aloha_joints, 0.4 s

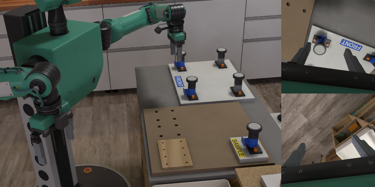R joints 7 110 8 109 114 -97 21, 424 -511 331, 0 0 -100, 0 100 0, 110. L joints 80 81 -60 129 -79 106 -90, 399 388 236, 0 -1 -100, -66 75 -1, 80. Torso joints 542. Base. Camera 1037 -1128 942, -42 77 -48, 89 46 -5
[1.391, 1.421, -1.049, 2.249, -1.370, 1.845, -1.564, 0.73, 0.122, 1.928, 0.140, 1.903, 1.998, -1.694, 0.362, 1.00, 0.542, 0.000, 0.000, 0.000]

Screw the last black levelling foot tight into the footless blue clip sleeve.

done
